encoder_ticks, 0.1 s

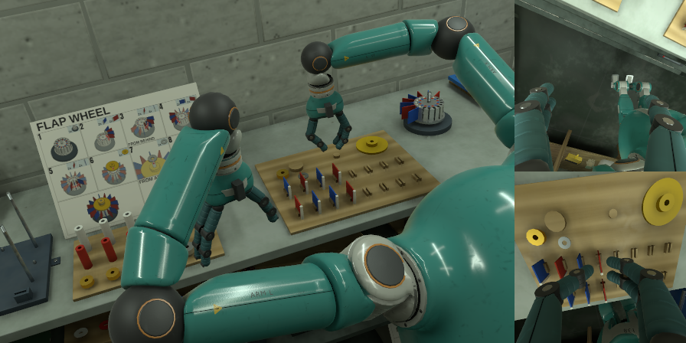R joints 140 51 -94 86 -65 92 -5, 531 -89 110, -3 -9 -100, -40 -91 9, 18, tips 0 -18 145, 12 17 147, -12 17 146. L joints 150 109 -78 127 -51 112 -32, 311 319 208, 0 0 -100, 0 -100 0, 126, tips 0 75 145, 12 -74 147, -12 -74 147. Torso joints 365. Base. Camera -270 594 777, 71 -41 -57, -57 -81 -13
3639,2630,977,3024,1309,3093,1990,18,0,-18,145,12,17,147,-12,17,146,3750,3285,1155,3497,1473,3317,1681,126,0,75,145,12,-74,147,-12,-74,147,365,0,0,2048

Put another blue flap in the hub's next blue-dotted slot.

3616,2574,984,3017,1288,3059,1986,18,0,-18,145,12,17,147,-12,16,146,3751,3284,1156,3498,1474,3317,1682,126,0,75,145,12,-74,147,-12,-74,147,365,0,0,2048
